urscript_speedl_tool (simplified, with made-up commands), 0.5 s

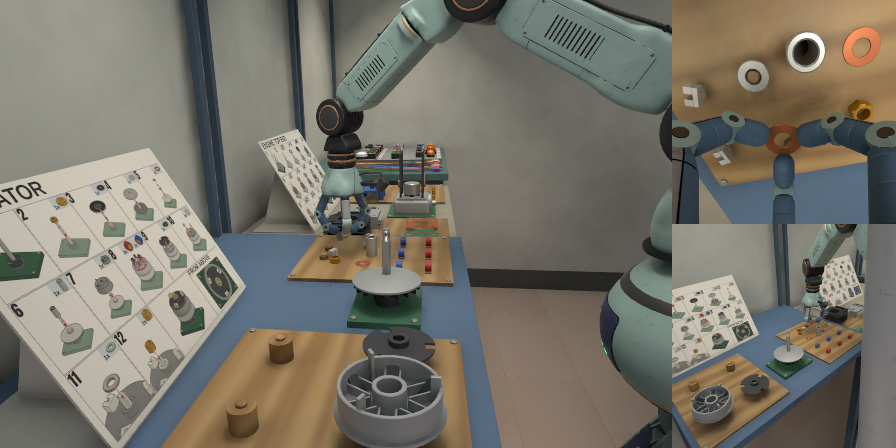R 5 306 988, 0 100 0, -81 0 -58, 24, tips 0 -22 132, 17 10 132, -17 10 132. Base. Camera 342, -1 27 96, 100 4 0

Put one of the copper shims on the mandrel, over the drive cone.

speedl(in_tool([0.187, 0.077, -0.090, 0.00, 0.00, 0.00]), a=5)
rq_move(238)
set_thumb([0.000, 0.000, 0.000])
set_index([0.000, 0.000, 0.000])
set_middle([0.000, 0.000, 0.000])
set_base([0.000, 0.000, 0.000])
